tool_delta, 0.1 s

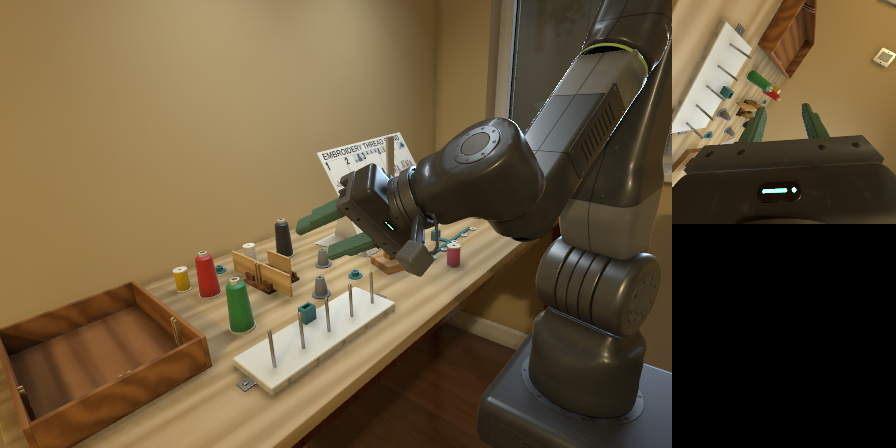R -31 181 469, -79 44 42, -58 -75 -32, 51. Base. Camera 419, -2 33 94, 100 7 0

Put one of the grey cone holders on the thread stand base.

R483493518505502517500 B500500500
